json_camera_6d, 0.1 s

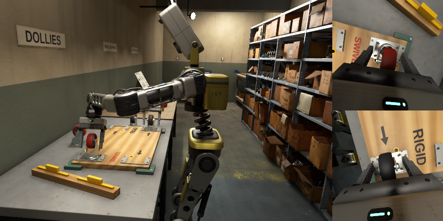R -91 77 1454, -5 98 -17, -100 -4 7, 80. L -329 154 1033, -4 98 -17, -100 -4 4, 78. Base. Camera 470, 3 -97 -22
{"right": {"position": [-0.091, 0.077, 1.454], "rotation": [-0.061, -0.176, -0.982, -0.997, -0.040, 0.069], "gripper": 0.080}, "left": {"position": [-0.329, 0.154, 1.033], "rotation": [-0.034, -0.175, -0.984, -0.998, -0.037, 0.041], "gripper": 0.078}, "base": [0.000, 0.000, 0.000]}

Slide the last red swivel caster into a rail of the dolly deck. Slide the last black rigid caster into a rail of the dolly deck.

{"right": {"position": [-0.091, 0.076, 1.454], "rotation": [-0.061, -0.176, -0.982, -0.997, -0.040, 0.069], "gripper": 0.080}, "left": {"position": [-0.328, 0.151, 1.034], "rotation": [-0.035, -0.175, -0.984, -0.998, -0.037, 0.042], "gripper": 0.078}, "base": [0.000, 0.000, 0.000]}
